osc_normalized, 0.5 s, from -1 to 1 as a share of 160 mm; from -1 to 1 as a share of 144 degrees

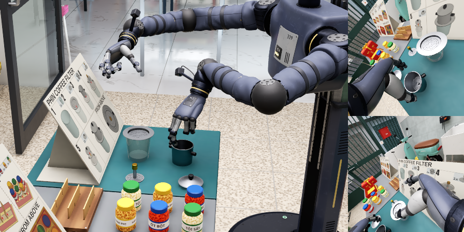R 655 -87 255, -10 87 -48, 99 11 0, 88, tips 15 -5 125, 23 98 126, 7 98 125, -10 40 66, -21 39 60. L 512 107 94, 0 0 -100, -83 -55 0, 85, tips 15 3 124, 23 -97 126, 6 -97 126, -10 -40 66, -22 -39 59. Base. Camera 1066 1636 929, -29 -86 -43, -95 31 2

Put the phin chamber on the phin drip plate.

[0.000, 0.000, 0.000, 0.000, 0.000, 0.000, -0.84, 0.000, 0.000, 0.000, 0.000, 0.000, 0.000, 0.000, 0.000, 0.000, 0.000, 0.000, 0.000, 0.000, 0.000, 0.000, 0.001, 0.000, -0.102, 0.000, 0.000, 0.003, -0.77, 0.000, 0.000, 0.000, 0.000, 0.000, 0.000, 0.000, 0.000, 0.000, 0.000, 0.000, 0.000, 0.000, 0.000, 0.000, 0.000, 0.000, 0.000]
